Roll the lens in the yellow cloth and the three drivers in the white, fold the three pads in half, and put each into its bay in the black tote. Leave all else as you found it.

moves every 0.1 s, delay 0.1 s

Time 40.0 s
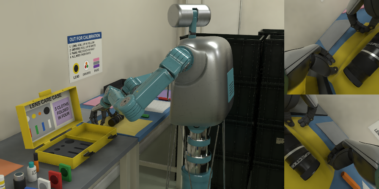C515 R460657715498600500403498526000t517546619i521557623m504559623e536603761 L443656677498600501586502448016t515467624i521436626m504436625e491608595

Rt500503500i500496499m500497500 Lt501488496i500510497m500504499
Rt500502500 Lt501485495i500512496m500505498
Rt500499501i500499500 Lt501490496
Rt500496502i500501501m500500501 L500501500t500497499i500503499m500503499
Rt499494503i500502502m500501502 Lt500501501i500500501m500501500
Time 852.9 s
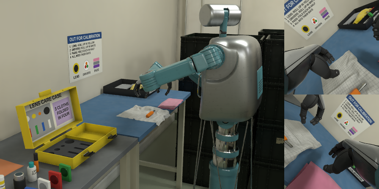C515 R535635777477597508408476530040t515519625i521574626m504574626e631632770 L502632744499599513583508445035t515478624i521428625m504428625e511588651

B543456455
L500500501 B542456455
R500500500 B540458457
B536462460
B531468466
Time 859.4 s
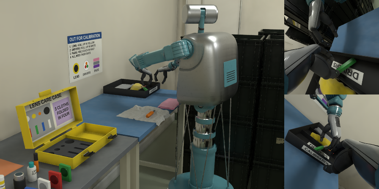C515 R534635857479597512415476546040t515519625i521574626m504574626e627632833 L509641858494598517417505444037t515479624i521427625m504427625e505583771

hold
L500502500
L500505500
L500507500501500500500e500499499
L500507500
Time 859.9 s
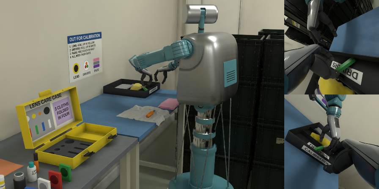C515 R534635857479597512415476546040t515519625i521574626m504574626e627632833 L509642858495598517417505445037t515479624i521427625m504427625e506583771

L499507499501500501500
L500509499
L500509498
L500509499
L500509499501499500500
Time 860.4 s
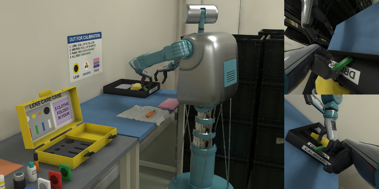C515 R534636857479597511415476546040t515519625i521574626m504574626e627632833 L509646857494598518417505445037t515479624i521427625m504427625e506584771

L501509499
L500508499501500501500
L500507500i500499500
L500506499i500500501
L500505499i500499500
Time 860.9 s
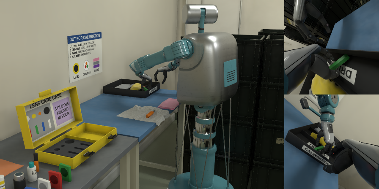C515 R534635857479597512415476546040t515519625i521574626m504574626e627632833 L509651857493598520417505444037t515479624i521427625m504427625e507587770

L500504500t500499500i500501500
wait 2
L500500500
Lt500499500m500501500
Lt500495499i500503499m500502499
Lt500496500i500504500m500505500
Lt500496500
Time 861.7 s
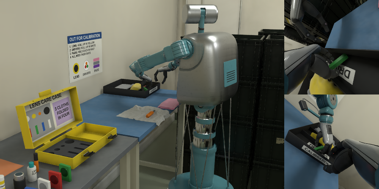C515 R534635857479597512415476546040t515519625i521574626m504574626e627632833 L509652857493598520417505444034t515477624i521428625m504428625e508587771

Lt500501500i500500501m500501500
Lt500494499i500504499m500502499
Lt500499500i500502500m500501500
Lt500497500i500503500m500502500
Lt501493498i500505499m500503499
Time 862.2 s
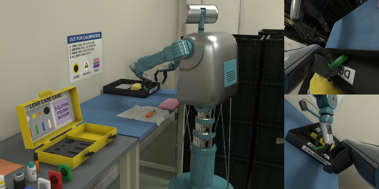C515 R534636857479597512415476546040t515519625i521574626m504574626e627632833 L509652857493598520417505444024t515472624i521433625m504432625e508587771

Lt500502500i500499500m499500500
Lt500503501i500499501m500500501
Lt500495499i499504499m500501500
Lt501484496i499511497m500505498
Lt502477492i499516495m500508497
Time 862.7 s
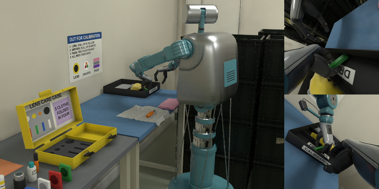C515 R534635857479597512415476546040t515519625i521574626m504574626e627632833 L509652857493598520417505444021t515470624i521435625m504434625e508587771

Lt502481494i500513496
Lt502484495
Lt502479493i500516495m500507498
Lt503477491i499516494
Lt503476491i499517494m500508498
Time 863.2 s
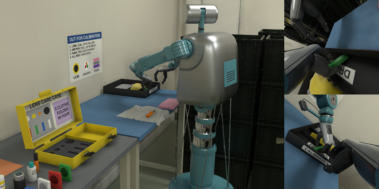C515 R534635857479597512415476546040t515519625i521574626m504574626e627632833 L509652857493598520417505444016t515468623i522437625m504436624e508587771

Lt503476491
hold
hold
hold
hold
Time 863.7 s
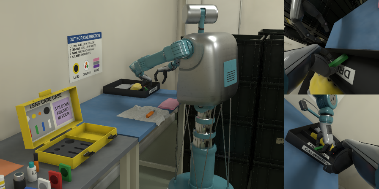C515 R534635857479597512415476546040t515519625i521574626m504574626e627632833 L509652857493598520417505444015t515467623i522438625m504437625e508587771

L500498500
L500495500
L499493500
L499493500
L499492500
L498490500
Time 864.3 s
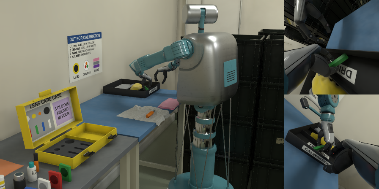C515 R534635857479597512415476546040t515519625i521574626m504574626e627632833 L509650857493598520417505444015t515467623i522438625m504437625e507586770

L498489500499500499500
L499489500
L499490501499500499500
L499490500
L499490501499500500500
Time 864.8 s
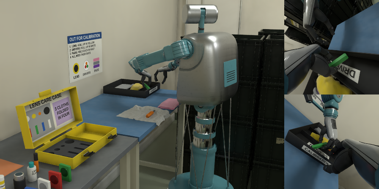C515 R534636857479597512415476546040t515519625i521574626m504574626e627632833 L508644857494598519417505444014t515467623i522438625m504437625e505584770

L498489500499500500500
L498489500498499499500
L497490498498497499500
L496489497498494499500
L495489495498491498500e486492489
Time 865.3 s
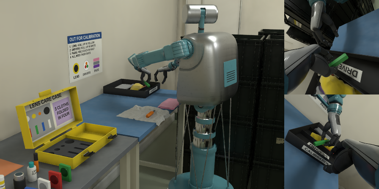C515 R534636857479597512415476546040t515519625i521574626m504574626e627632833 L507639857494599516418505442014t515467623i522438625m504437625e504581770

L495489494498489498500t503478491m501508496
L494489493498488498500
R499500501 L494489493497487498500
R498499503500500499500t500501500 L494491492497487498500
R496498506499499498500 L494493493498487498500t502477491i498517494m500508497
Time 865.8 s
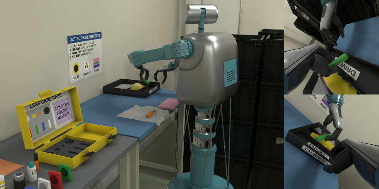C515 R534636857479597511415476546040t515519625i521574626m504574626e627632833 L504633853495599510432504427014t516466623i522438625m504437624e496577763

R495497508i500499500m500499500 L494495493498487497500
R493497510499499498500 L494496493498487497500
R492497512498499497500t500501500 L493497493498486498500
R491496513498499497500 L493498493498485498500
R491497512498498497500 L493498493498485497500e492490489
